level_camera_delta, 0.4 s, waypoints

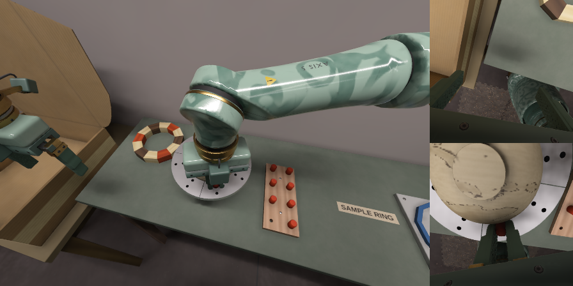R 1 330 168, 0 100 -1, 99 0 14, 14. L -335 282 183, 0 100 0, 99 0 -15, 110. Base. Camera 431, 0 76 65, 100 0 0

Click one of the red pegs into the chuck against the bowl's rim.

R500503501500500500522 L500500501500500500500 B500500500
